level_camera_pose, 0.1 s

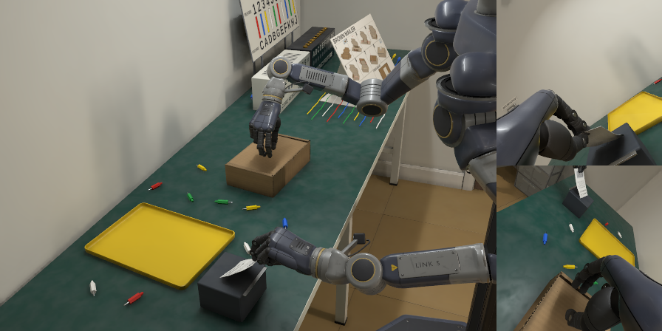R 26 728 1364, 0 100 0, -44 0 -90, 31, tips 15 24 125, 24 70 126, 6 70 125, -10 40 66, -21 39 60. L -12 708 852, -65 66 36, 58 75 -32, 0, tips 14 -39 124, 24 -48 125, 6 -52 125, -10 -43 57, -22 -42 52. Base. Camera 858, -3 50 87, 100 5 0
R506682591500600500456500410031t500500500i500500500m500500500r500500500l500500500 L497677463435566536558575468000t500500500i500500500m500500500r500500500l500500500 B500500500

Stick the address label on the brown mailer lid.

Rt501499500 L500669462431561538554579470000t503482493i498506498m499507496
